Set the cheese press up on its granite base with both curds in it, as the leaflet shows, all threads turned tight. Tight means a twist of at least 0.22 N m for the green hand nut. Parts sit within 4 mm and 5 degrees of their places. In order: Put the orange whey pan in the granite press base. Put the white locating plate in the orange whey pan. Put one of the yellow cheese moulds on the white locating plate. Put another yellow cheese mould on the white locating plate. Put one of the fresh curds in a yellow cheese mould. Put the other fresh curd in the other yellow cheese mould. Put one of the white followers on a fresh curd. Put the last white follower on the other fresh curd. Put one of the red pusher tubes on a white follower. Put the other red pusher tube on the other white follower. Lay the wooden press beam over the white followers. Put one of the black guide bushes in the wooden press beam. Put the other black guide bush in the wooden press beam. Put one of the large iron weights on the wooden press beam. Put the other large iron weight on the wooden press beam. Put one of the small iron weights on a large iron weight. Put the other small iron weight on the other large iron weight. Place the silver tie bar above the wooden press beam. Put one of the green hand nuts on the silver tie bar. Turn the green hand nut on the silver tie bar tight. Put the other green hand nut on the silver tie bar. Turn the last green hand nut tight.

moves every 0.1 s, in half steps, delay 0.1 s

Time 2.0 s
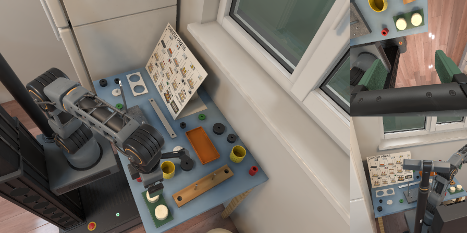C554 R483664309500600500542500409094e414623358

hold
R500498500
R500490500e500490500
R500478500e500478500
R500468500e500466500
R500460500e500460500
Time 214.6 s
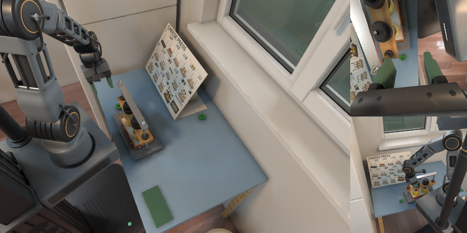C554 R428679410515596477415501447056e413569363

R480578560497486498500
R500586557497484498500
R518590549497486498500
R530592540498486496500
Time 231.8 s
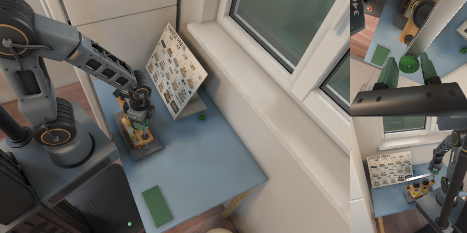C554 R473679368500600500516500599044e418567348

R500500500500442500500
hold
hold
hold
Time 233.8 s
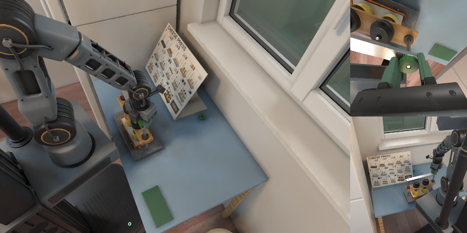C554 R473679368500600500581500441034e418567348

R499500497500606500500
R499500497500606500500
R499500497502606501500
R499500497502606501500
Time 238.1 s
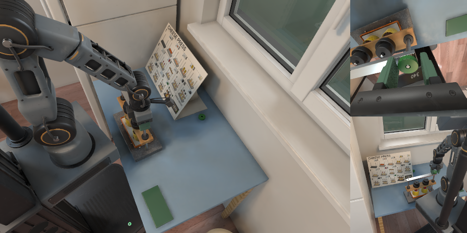C554 R473679368500600500545500411044e418567348

R500500500498384499500
R500500500498386499500
R500500500500386500500
R500500500500386500500
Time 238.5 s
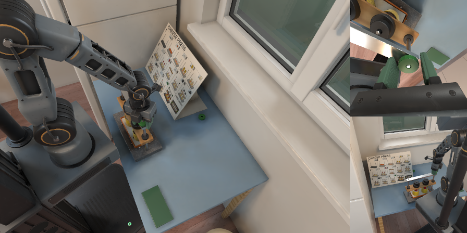C554 R473679368500600500597500475044e418567348

R502500501500384500500
R500500500500384500500
R500500500500386500500
R500500500500386500500
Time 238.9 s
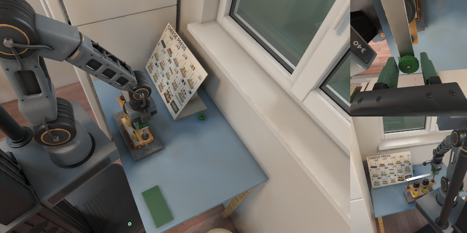C554 R473679368500600500583500556044e418567348

R500500500500386500500
R500500500500392500500
R500498500500406500500
R500498500500442500500
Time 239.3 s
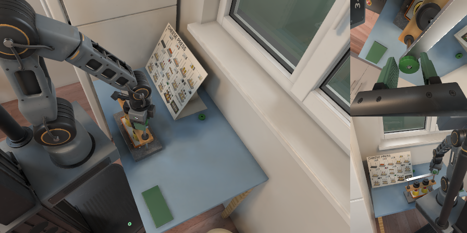C554 R473679368500600500515500599044e418567348

hold
hold
hold
R500500500500508500460
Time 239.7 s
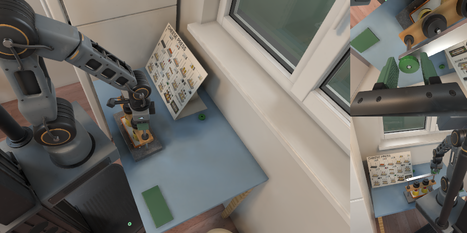C554 R473679368500600500489500599044e418567348

R500500500500518500460
R500500500500538500460
R500500500500558500500
R500500500500580500464
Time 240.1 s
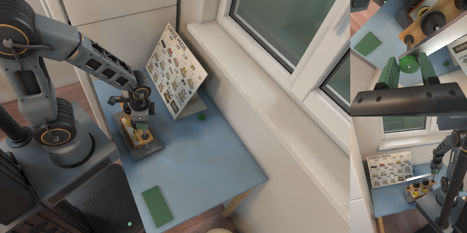C554 R473679368500600500504500600037e418567348

R499500497500598500500
R499500497500604500500
R499500497500606500500
R499500497500606500500
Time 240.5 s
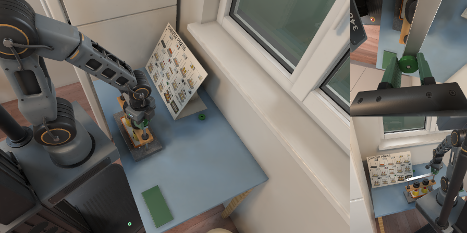C554 R473679368500600500565500576033e418567348

R499502497500606500500
R499502497500608500500
R499502497500608500500
R499502497500606500500
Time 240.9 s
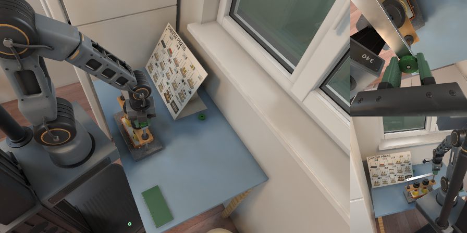C554 R473679368500600500600500507033e418567348

R499502497500608500500
R499502497500606500500
R499502497500608500500
R499502497500608500500
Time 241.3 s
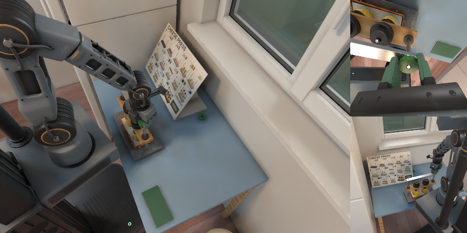C554 R473679368500600500569500427033e418567348

R499502497500606500500
R499502497502606501500
R499502497502606501500
R499502497500606500500
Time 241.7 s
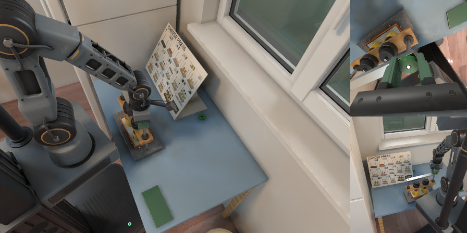C554 R473679368500600500496500400033e418567348

R499502497500606500500
R499502497502608501500
R499502497500608500500
R499502497500606500500
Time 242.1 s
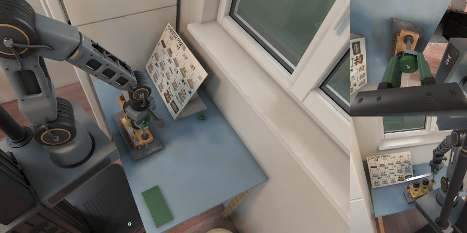C554 R473679368500600500434500425033e418567348

R499502497500606500500
R499502497500608500500
R499502497500606500500
R499502497500606500500
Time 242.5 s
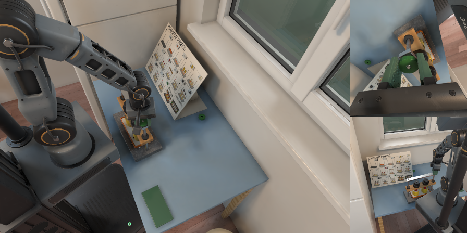C554 R473679368500600500400500495033e418567348

R499502497500606500500
R499502497500600500500
R499502497500590500500
R499502497500554500500
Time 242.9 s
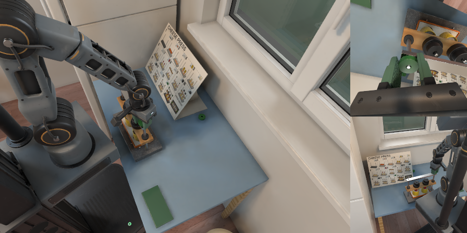C554 R473679368501600500430501572033e418567348

R499502497500518500500
hold
hold
R500500500500500500500
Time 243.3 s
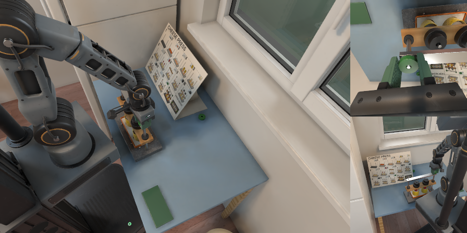C554 R473679368501600500443501582033e418567348

hold
hold
hold
R501500498500492500511
R499502497502480501500
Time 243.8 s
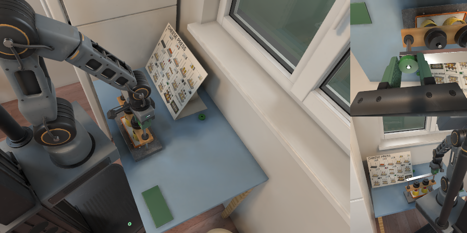C554 R473679368501600500443501582033e418567348

R499502497502460501500
R501500498500438500500
R500500500498414499500
R500500500500396500500
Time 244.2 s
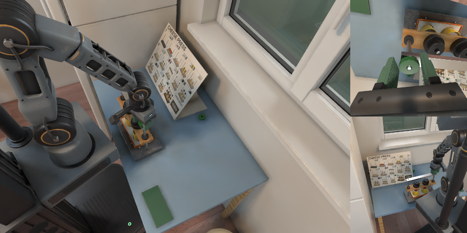C554 R473680368500600500422500563044e418567348

R500500500500386500500
R502500501500384500500
R500500500500384500500
R500500500500386500500
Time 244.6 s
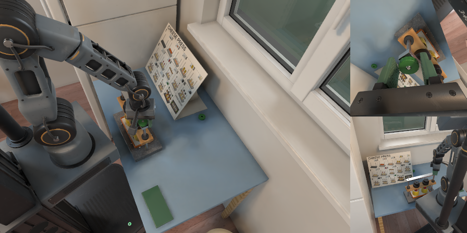C554 R473680368500600500401500487044e419567348

R500500500500386500500
R500500500500386500500
R500500500500386500500
R500500500500386500500
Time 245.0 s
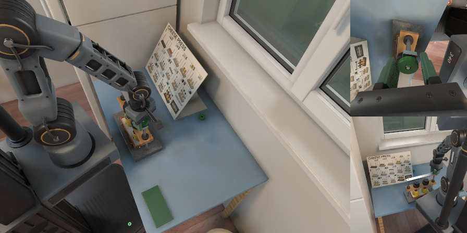C554 R473680368500600500444500417044e419567348

R500500500500386500500
R500500500500386500500
R500500500500384500500
R500500500500384500500
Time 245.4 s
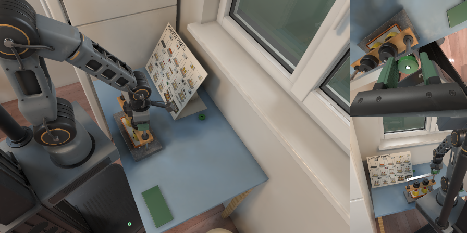C554 R473680368500600500525500403044e419567348

R500500500500386500500
R500500500500386500500
R500500500500386500500
R500500500500386500500
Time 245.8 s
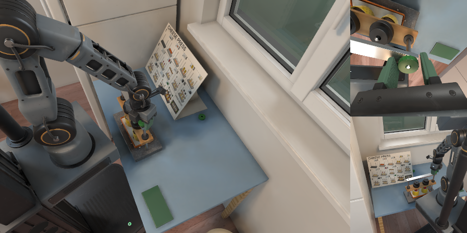C554 R473680368500600500594500465044e419567348

R500498500500386500500
R500498500501386498500
R500500500501386498500
R500500500500386500500
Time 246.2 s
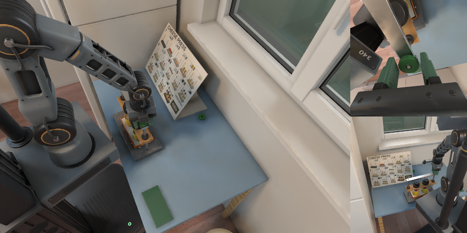C554 R473679368500600500588500547044e418567348

R500500500500384500500
R500500500500388500500
R500500500500392500500
R500500500500406500500
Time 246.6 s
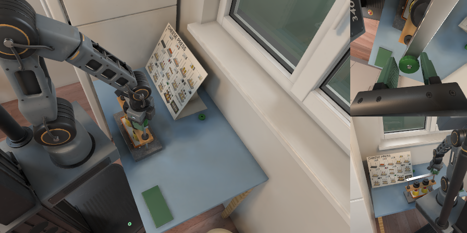C554 R473680368500600500524500597044e419567348

R500500500500442500500
R500500500500480500500
hold
hold
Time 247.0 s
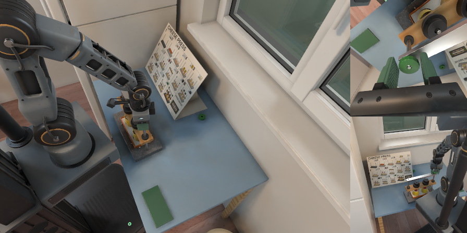C554 R473680368500600500489500599044e419567348

R500500500501508498460
R500500500500518500460
R500500500500538500460
R500500500500558500500
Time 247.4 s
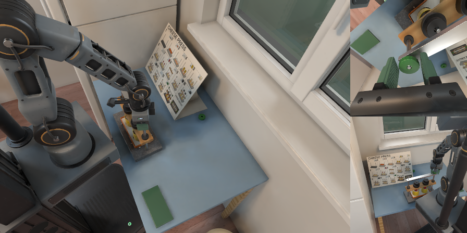C554 R473680368500600500495500600044e419567348

R500500500500580500461
R501500498500596500500
R501500498500604500500
R501500498500606500500
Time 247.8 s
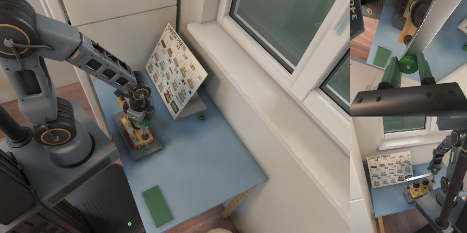C554 R473680368500600500557500582033e419567348

R501500498500606500500
R499500497500606500500
R499500497500608500500
R499500497500608500500
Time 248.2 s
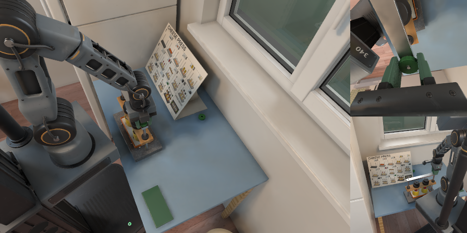C554 R473680368500600500596500527033e419567348

R499500497500606500500
R499500497500606500500
R499500497500606500500
R499498497500606500500
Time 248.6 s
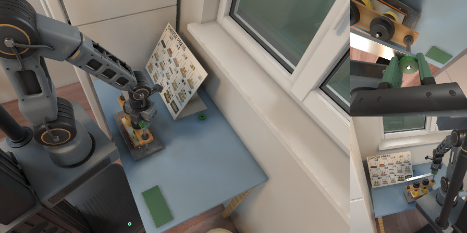C554 R473680368500600500587500450033e419567348

R499498497502608501500
R499498497502606501500
R499498497500606500500
R499498497500606500500
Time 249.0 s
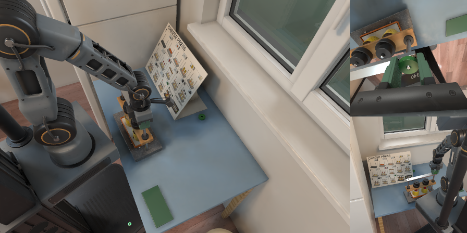C554 R473680368500600500526500403033e419567348

R499498497502608501500
R499498497502608501500
R499498497500606500500
R499498497500608500500
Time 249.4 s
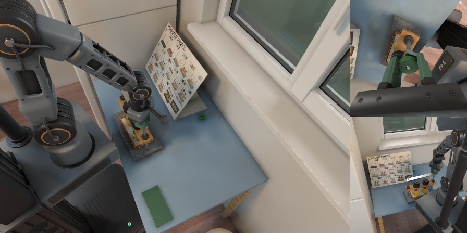C554 R473680368500600500441500419033e419567348

R499498497500606500500
R498498499500606500500
R499498497500606500500
R501498498500608500500
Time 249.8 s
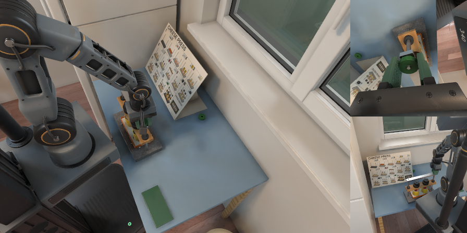C554 R473680368500600500403500475033e419567348

R501498498500606500500
R501498498500606500500
R501498498500600500500
R501498498500588500500
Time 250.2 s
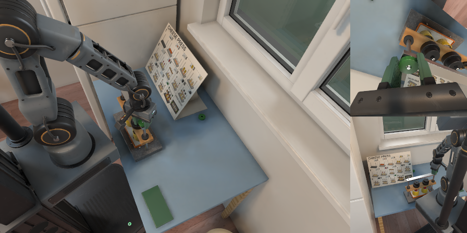C554 R473680368500600500414500551033e419567348

R501498498500554500500
R501498498500520500500
hold
hold
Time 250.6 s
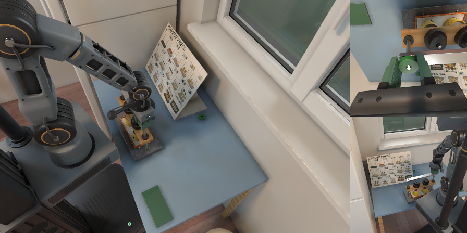C554 R473680368500600500443500582033e419567348

R501498498500492500511
R501498498500480500500
R501498498500460500500
R500498500500438500500
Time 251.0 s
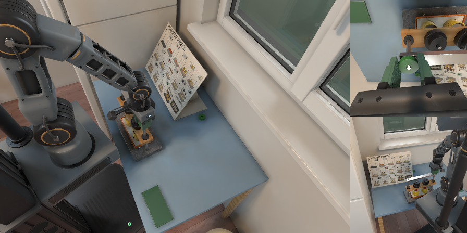C554 R473680368500600500435500576043e419567348

R500500500500414500500
R500500500500394500500
R500500500500388500500
R500500500500386500500
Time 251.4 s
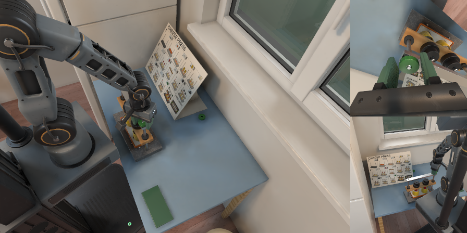C554 R473680368500600500404500530044e419567348

R500500500500386500500
R500500500500384500500
R500500500500386500500
R500500500500386500500
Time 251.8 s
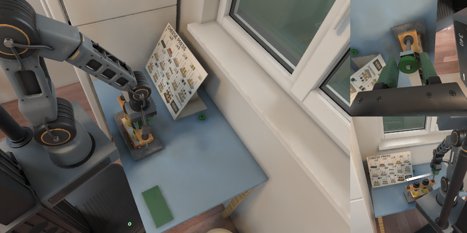C554 R473680368500600500421500439044e419567348

R500500500500386500500
R500500500500386500500
R500500500500384500500
R500500500500384500500
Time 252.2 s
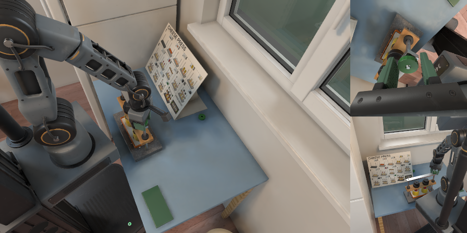C554 R473680368500600500493500400044e418567348

R500500500500386500500
R500500500500386500500
R500500500500386500500
R500500500500386500500
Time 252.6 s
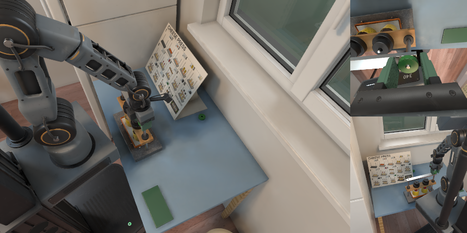C554 R473680368500600500563500422044e419567348

R500500500500386500500
R500500500500386500500
R500498500498386499500
R500498500500386500500
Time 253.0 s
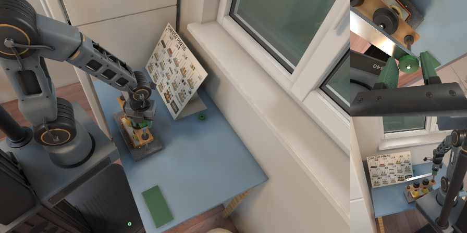C554 R473680368500600500600500506044e419567348

R500500500500386500500
R501500498500386500500
R500500500500386500500
R500500500501386498500
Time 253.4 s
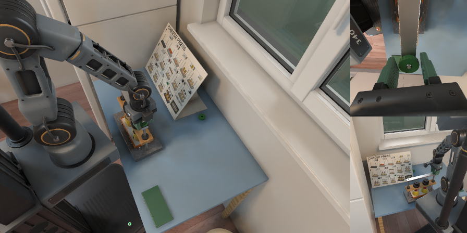C554 R473680368500600500570501572044e419567348

R500500500501392498500
R500500500500406500500
R500500500500442500500
R500500500500480500500
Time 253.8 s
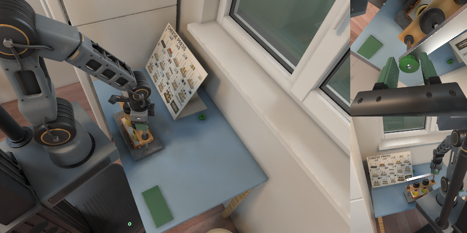C554 R473680368500600500499500600044e418567348

hold
hold
R500500500500508500460
R500500500500518500460
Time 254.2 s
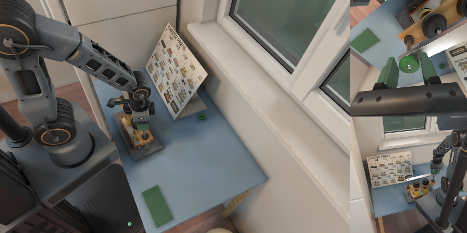C554 R473680368500600500490500600044e418567348

R500500500500536500460
R500500500500556500500
R501500498500578500464
R501500498500596500500
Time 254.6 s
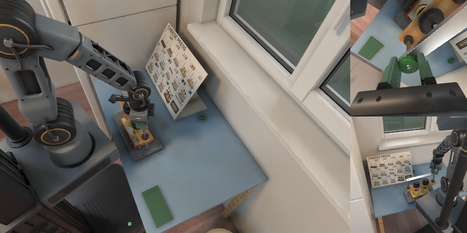C554 R473680368500600500515500599034e418567348

R501500498500604500500
R502500497500606500500
R502500497500606500500
R502500497500606500500
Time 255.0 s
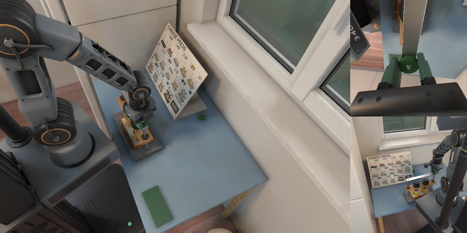C554 R473680368500600500578500563034e418567348

R499500497500606500500
R499500497500604500500
R499500497500604500500
R501500498502604501500
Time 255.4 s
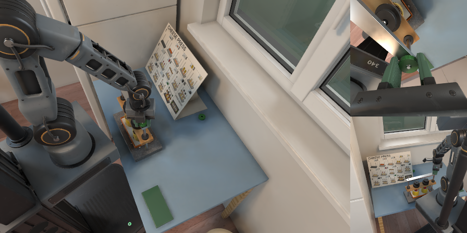C554 R473680368500600500598500481033e419567348

R501500498502606501500
R501500498500606500500
R501500498499606502500
R501500498500606500500
